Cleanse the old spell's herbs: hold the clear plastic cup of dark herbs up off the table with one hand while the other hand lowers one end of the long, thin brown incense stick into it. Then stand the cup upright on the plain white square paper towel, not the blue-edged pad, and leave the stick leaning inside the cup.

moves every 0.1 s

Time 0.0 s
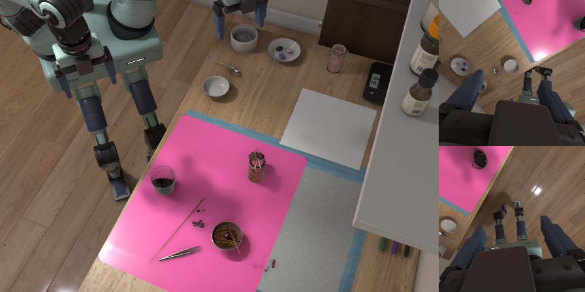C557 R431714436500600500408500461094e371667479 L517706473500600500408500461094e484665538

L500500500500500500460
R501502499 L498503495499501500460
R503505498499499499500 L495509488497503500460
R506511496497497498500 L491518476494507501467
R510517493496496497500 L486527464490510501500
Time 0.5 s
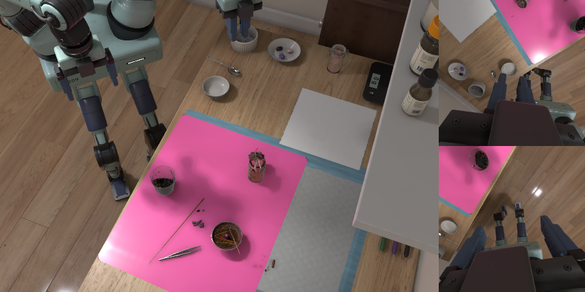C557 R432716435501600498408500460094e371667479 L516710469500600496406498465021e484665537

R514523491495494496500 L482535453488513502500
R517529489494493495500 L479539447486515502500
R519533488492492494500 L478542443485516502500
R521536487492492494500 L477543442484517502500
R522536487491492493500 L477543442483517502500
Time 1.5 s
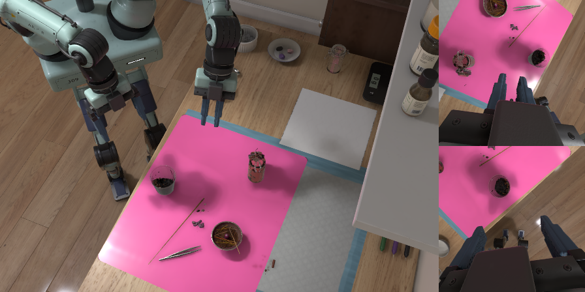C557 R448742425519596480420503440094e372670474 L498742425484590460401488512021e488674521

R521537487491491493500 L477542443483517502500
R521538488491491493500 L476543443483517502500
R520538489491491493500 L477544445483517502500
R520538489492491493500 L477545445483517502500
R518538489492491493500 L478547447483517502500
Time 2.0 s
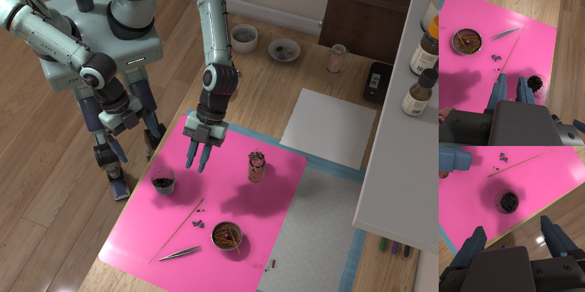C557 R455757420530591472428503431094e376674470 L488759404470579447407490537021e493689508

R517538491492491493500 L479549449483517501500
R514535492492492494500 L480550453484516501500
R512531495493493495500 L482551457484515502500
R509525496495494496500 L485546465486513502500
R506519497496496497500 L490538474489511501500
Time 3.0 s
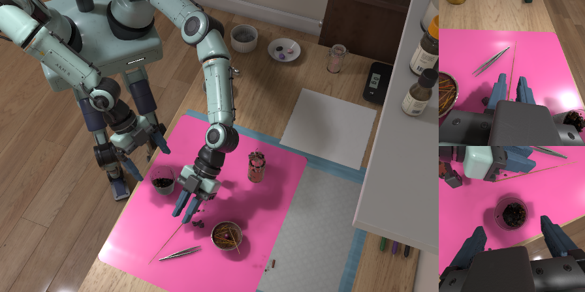C557 R461772417542584466437500423094e382680465 L479782384454564438420501560021e494725491

R500502499500500500497 L500501500500500500494
R503507497 L500505500
R507513495 L500511500
R511522492 L500517501
R514528489e518522487 L500521501
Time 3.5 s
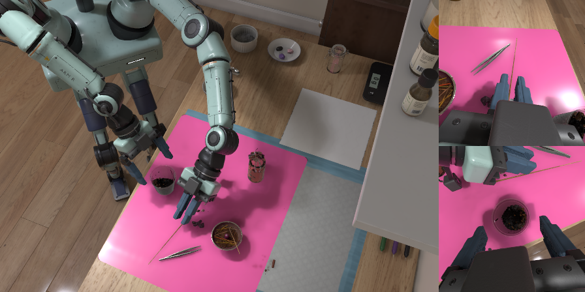C557 R463776415542584466437500423091e385682464 L479786384454564438420501560015e494726491

R516531488 L500520501
R516530488 L500516500
R514526489 L500513500
R511522491 L500510500
R507515494
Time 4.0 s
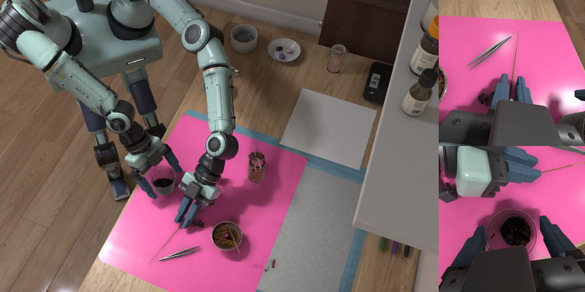C557 R469786411542584466437500423091e392691459 L479791384454564438420501560015e494731490

hold
hold
hold
hold
hold
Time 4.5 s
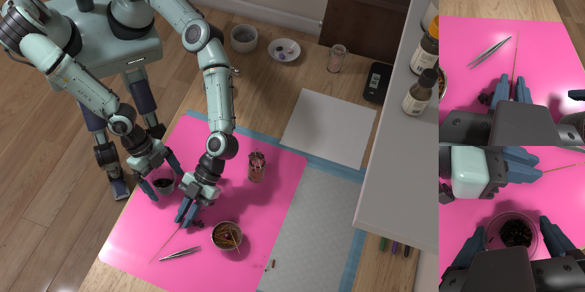C557 R469788410542584466437500423091e393693459 L479791384454563438420501560015e494731490

hold
hold
hold
hold
hold
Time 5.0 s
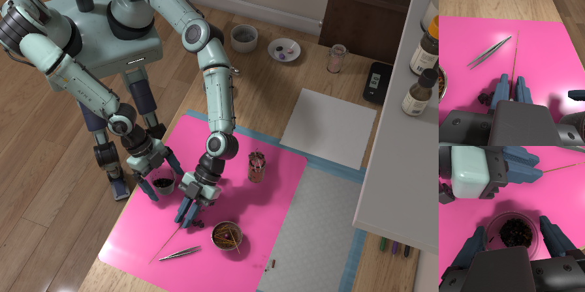C557 R469788411542584466437500423091e393693459 L479791384454563438420501560015e494731490

hold
hold
hold
hold
hold
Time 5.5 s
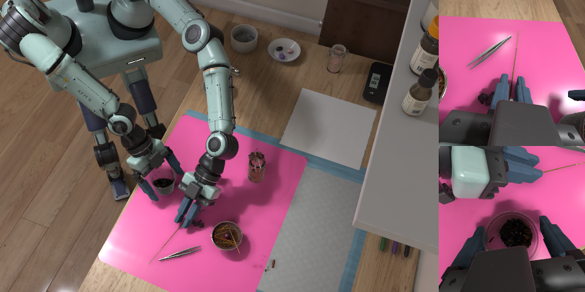C557 R469788411542584466437500423091e393693459 L479791384454563438420501560015e494731490

hold
hold
hold
hold
hold
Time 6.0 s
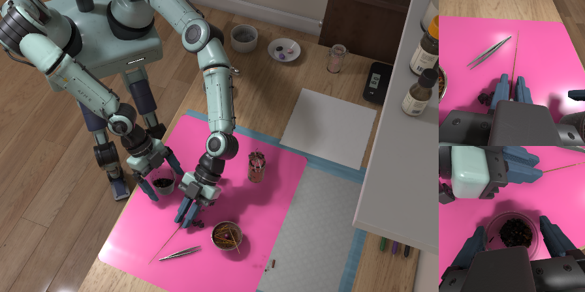C557 R469788411542584466437500423091e393693459 L479791384454563438420501560015e494731490

hold
hold
hold
hold
L500502500
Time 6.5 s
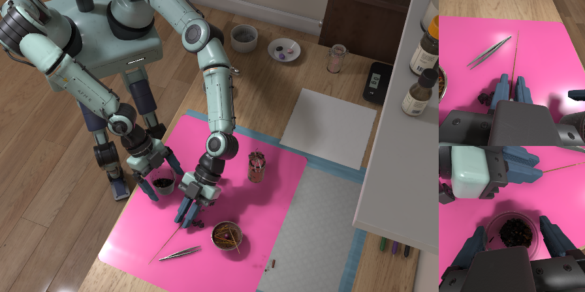C557 R469788411542584466437500423091e393693459 L479791384454563438420501560015e494731490

R500500500500500500497 L500501500
L499500500
R500500500500500500497
hold
R500500500500500500497
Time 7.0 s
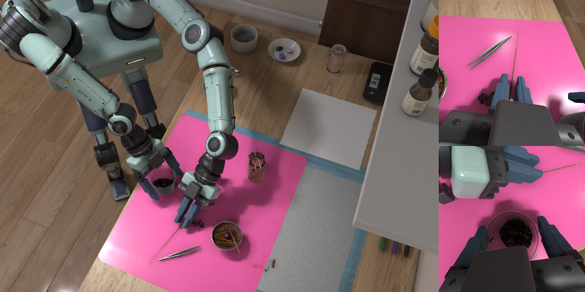C557 R469788411542584466437500423085e393692459 L479791384454564438420501560015e494731490

hold
R500500500500500500497
hold
R500500500500500500497
hold
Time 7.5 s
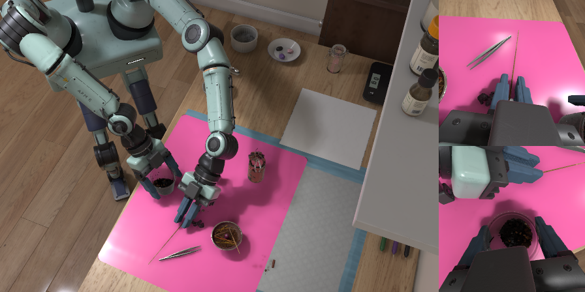C557 R469788411542584466437500423077e393692459 L479791384454564438420501560015e494730490

R500500500500500500497
hold
L500501500500500501497
hold
R500500500500500500497
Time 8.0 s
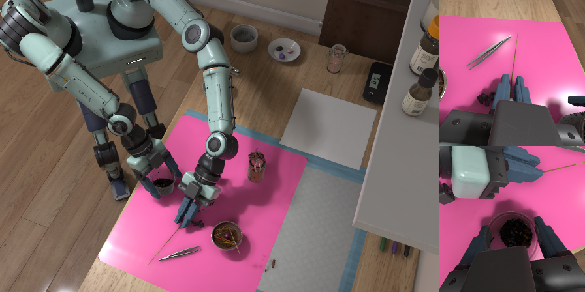C557 R469788411542584466437500423074e393692459 L479791384453563438420500560012e494731490

L500500500500500500497
hold
L500500500500500500497
hold
hold
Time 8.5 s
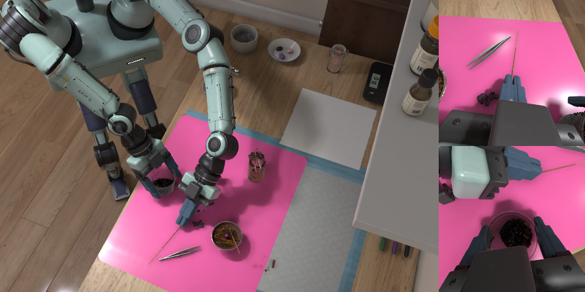C557 R469788411542584466437500423073e393692459 L479791384453563438420500560002e494731490

L501499500
R500497500 L501491500
R500492500 L501481502501501499500
R500486501 L503466509503503496500
R501481503500499500500 L506454518505506493500
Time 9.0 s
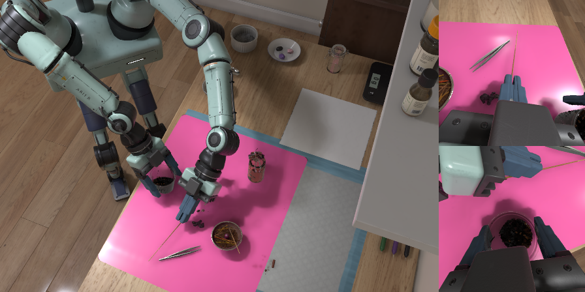C557 R470786411542584466437500423073e392692459 L479787384453564439421500561003e495727491

R504477508500498500500 L509447530509509490500
R508475515500496500500 L513445539511511487500
R511478523500494500500 L515445545513513485500
R515482530500492500500 L516445547514514485500
R516488534500491500500 L517446549515514484500
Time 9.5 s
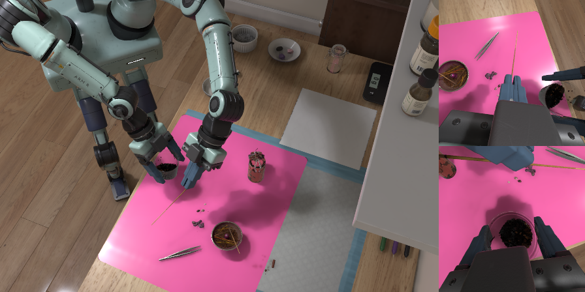C557 R472778417544584468441500419073e390687461 L484766398458579455431504572003e495706497

R518490536500490500500 L518447551515514484500
R518491537500490500500 L519448553515514484500
R518492538500490500500 L520450555515515484500
R518492538500490500500 L521453557515515484500
R518492537500490500500 L522455559515515484500
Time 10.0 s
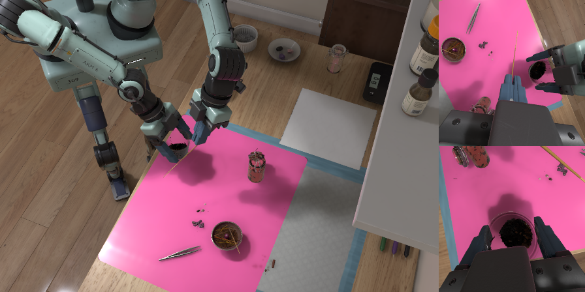C557 R480774432548584475454500411073e392684465 L492744421472594481448502586003e491691504

R518492536501490500500 L523458561515515484500
R516492534501491500500 L524460562515514484500
R514493530500492500500 L524464562515514484500
R512494526500493500500 L523468560514513485500
R509496519500494500500 L519474551512511488500
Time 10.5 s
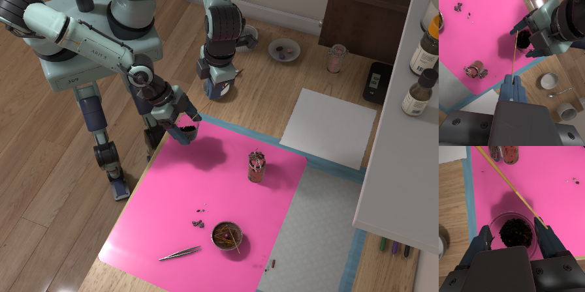C557 R486771444550584481464500407073e394682467 L502729444492600502464495593003e489679514

R507497514 L515481539509509491500
L509488523
L505494512503503497500
R501500502 L502498504
hold
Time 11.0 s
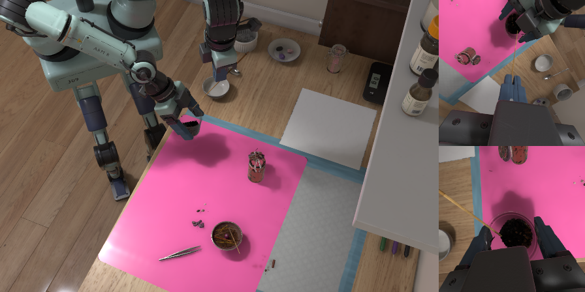C557 R488771447551584482466500406073e395682467 L505725452498600509470491595003e488675519

hold
hold
hold
hold
hold
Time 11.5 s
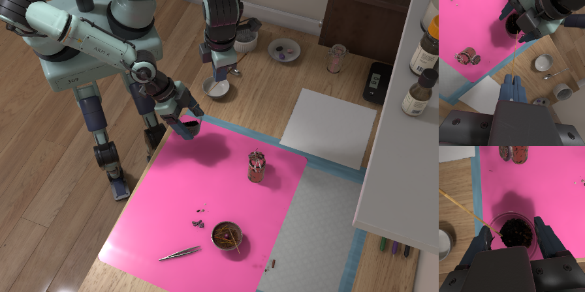C557 R488771447551584482466500406073e395682468 L505725452499600509470491595003e488675519

hold
hold
hold
hold
hold
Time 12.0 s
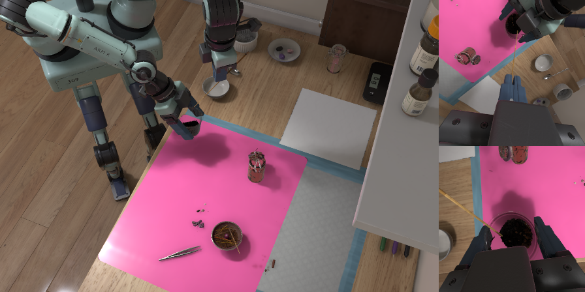C557 R488771447551584482466500406073e395682468 L505725452499600509470491595003e488675519

hold
hold
hold
hold
hold
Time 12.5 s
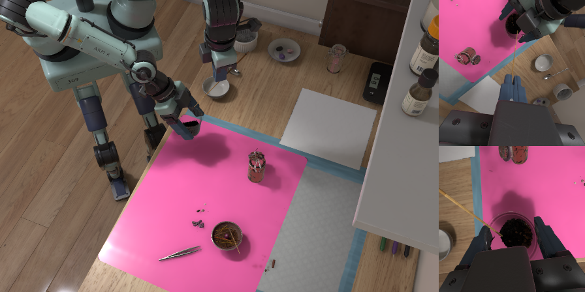C557 R488771447551584482466500406073e395682468 L505725452499600509470491595003e488675519

hold
hold
hold
hold
hold
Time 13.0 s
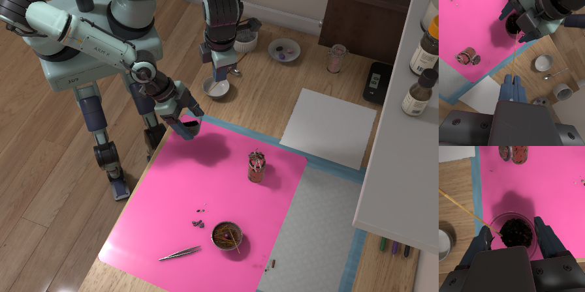C557 R488771447551584482466500406073e395682468 L505725452499600509470491595003e488675519

hold
hold
hold
hold
hold
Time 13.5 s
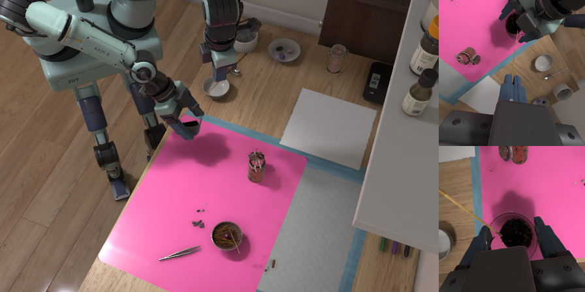C557 R488771447551584482466500406073e395682468 L505725452499600509470491595003e488675519

hold
hold
hold
hold
hold
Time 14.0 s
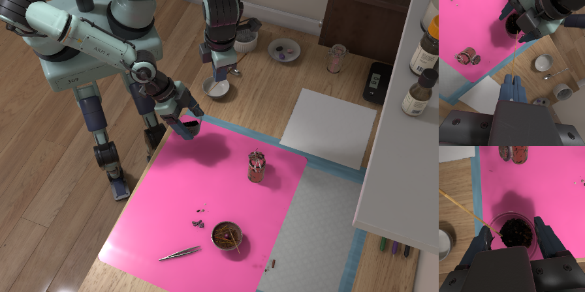C557 R488771447551584482466500406073e395682468 L505725452499600509470491595003e488675519

hold
hold
hold
hold
hold
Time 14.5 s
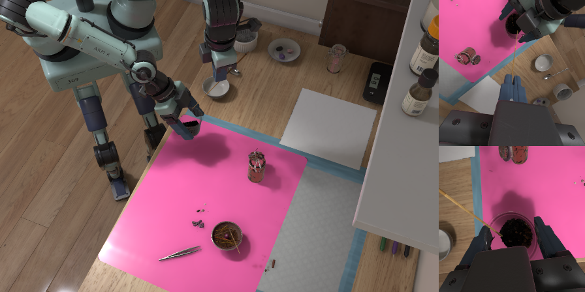C557 R488771447551584482466500406073e395682468 L505725452499600509470491595003e488675519

hold
L499501500
L498507500
L496514500
L493525499
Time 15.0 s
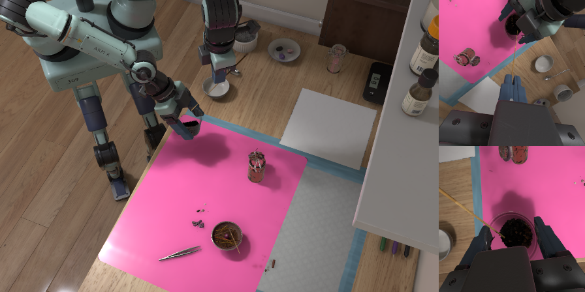C557 R488771447551584482466500406073e395682468 L504728452499600509470491595003e488675519

L491534498
L489540498
L489540498
L490535498
L492529499
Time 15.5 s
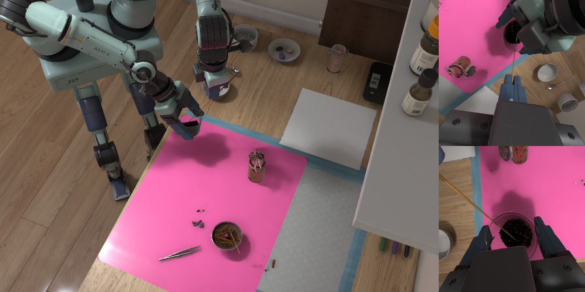C557 R488771447551584482466500406073e395682468 L501741451499600509470491595003e488676519

L493523499
L494518499
L496512499
hold
hold
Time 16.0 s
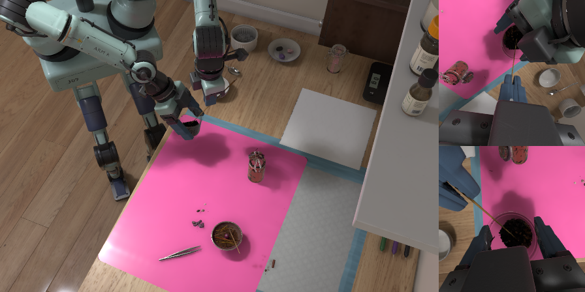C557 R488771447551584482466500406073e395682468 L499748451499600509470491595003e489676519

hold
hold
hold
hold
hold
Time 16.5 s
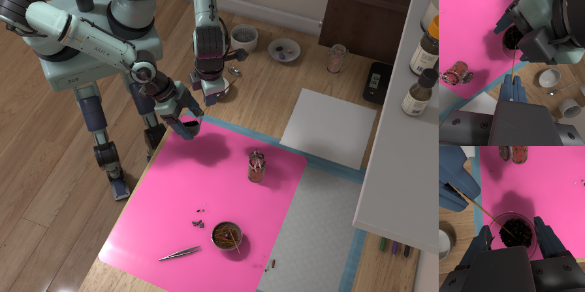C557 R488771447551584482466500406073e395682468 L498748451499600509470491595003e489676519

hold
hold
hold
hold
hold
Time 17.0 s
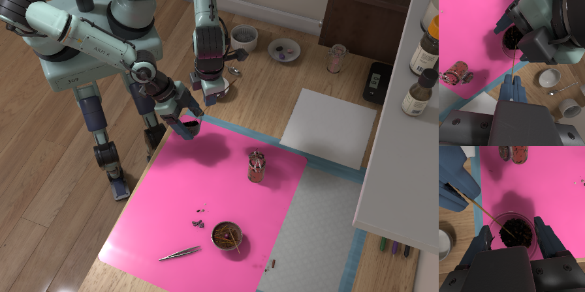C557 R488771447551584482466500406073e395682468 L498748451499600509470491595003e489676519

hold
hold
hold
L500500500500500500521
hold
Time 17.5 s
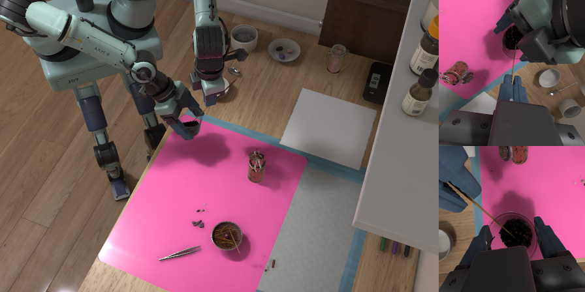C557 R488771447551584482466500406073e395682468 L498748451499600509470491595020e489676519

hold
hold
hold
L497494499
L494487496
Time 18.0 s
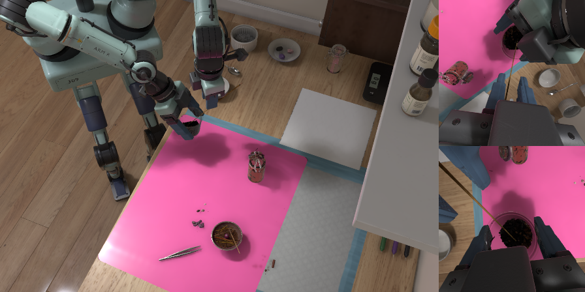C557 R488771447551584482466500406073e395682468 L498748451499600509470491595024e489676519

L492477492499496501500
R499500499 L493472487497490501500
R497501494500502500500 L498477485495484502500
R494502486500505500500 L504486485494480502500
R488504473500510500500e496502496 L510497487494478502500
